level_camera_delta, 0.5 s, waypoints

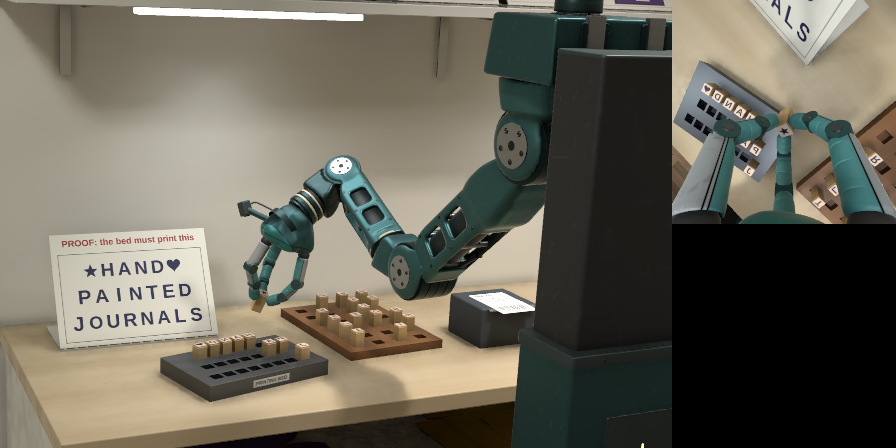R -99 546 1858, -34 94 -3, 71 28 65, 17, tips 0 -17 152, 15 8 152, -15 9 152. Base. Camera 649, 1 22 98, 100 -5 0

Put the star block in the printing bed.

R505504456455597492485t500506498i493496497m508495496 B500500500
